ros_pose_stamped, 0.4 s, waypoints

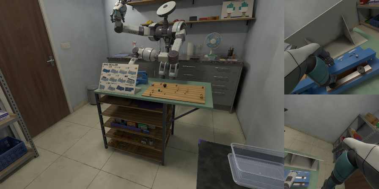R 650 -221 1494, 0 0 -100, 100 0 0, 119, tips 21 -14 152, 30 130 154, 6 130 155. L 639 -95 945, 2 -3 -100, -94 -35 -1, 22, tips 21 -38 152, 33 -81 154, 9 -81 154. Base. Camera 1834 1043 1395, -70 -58 -41, -63 78 -4
right_pose: {position: {x: 0.6499, y: -0.2208, z: 1.4943}, orientation: {x: -0.707, y: -0.708, z: -0.001, w: 0.000}}
right_gripper: {position: 0.1190}
right_thumb: {thumb_x: 0.0213, thumb_y: -0.0136, thumb_z: 0.1519}
right_index: {index_x: 0.0300, index_y: 0.1296, index_z: 0.1536}
right_middle: {middle_x: 0.0057, middle_y: 0.1303, middle_z: 0.1545}
left_pose: {position: {x: 0.6386, y: -0.0951, z: 0.9448}, orientation: {x: 0.822, y: -0.569, z: 0.017, w: 0.006}}
left_gripper: {position: 0.0218}
left_thumb: {thumb_x: 0.0208, thumb_y: -0.0383, thumb_z: 0.1523}
left_index: {index_x: 0.0335, index_y: -0.0806, index_z: 0.1540}
left_middle: {middle_x: 0.0089, middle_y: -0.0805, middle_z: 0.1537}
base: {forward: 0.0000, left: 0.0000, turn_left: 0.000}

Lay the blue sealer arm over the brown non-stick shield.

right_pose: {position: {x: 0.6497, y: -0.2207, z: 1.4943}, orientation: {x: -0.707, y: -0.708, z: -0.001, w: 0.000}}
right_thumb: {thumb_x: 0.0212, thumb_y: -0.0135, thumb_z: 0.1519}
left_pose: {position: {x: 0.6368, y: -0.0950, z: 0.9452}, orientation: {x: 0.822, y: -0.569, z: 0.019, w: 0.007}}
left_gripper: {position: 0.0073}
left_thumb: {thumb_x: 0.0224, thumb_y: -0.0654, thumb_z: 0.1423}
left_index: {index_x: 0.0314, index_y: -0.0674, index_z: 0.1499}
left_middle: {middle_x: 0.0080, middle_y: -0.0664, middle_z: 0.1483}
